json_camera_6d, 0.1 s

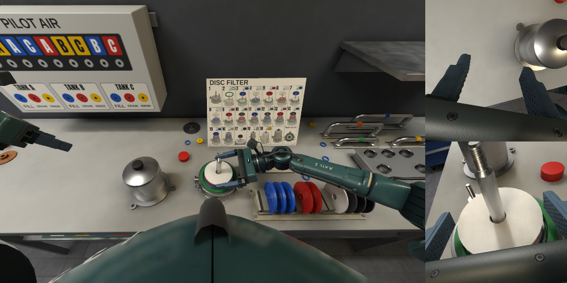R 25 103 550, -94 24 26, 0 -74 68, 108. L -398 1 396, 17 34 92, 91 31 -29, 61. Base. Head 0 47. Camera 560, 0 -68 -73
{"right": {"position": [0.025, 0.103, 0.550], "rotation": [-0.353, -0.634, -0.688, -0.002, -0.735, 0.678], "gripper": 0.108}, "left": {"position": [-0.398, 0.001, 0.396], "rotation": [0.385, -0.886, 0.258, 0.906, 0.310, -0.288], "gripper": 0.061}, "base": [0.000, 0.000, 0.000], "head": [-0.001, 0.818]}

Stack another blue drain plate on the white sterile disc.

{"right": {"position": [0.033, 0.098, 0.544], "rotation": [-0.353, -0.634, -0.688, -0.002, -0.735, 0.678], "gripper": 0.108}, "left": {"position": [-0.398, 0.001, 0.396], "rotation": [0.385, -0.886, 0.258, 0.906, 0.310, -0.287], "gripper": 0.061}, "base": [0.000, 0.000, 0.000], "head": [-0.001, 0.817]}
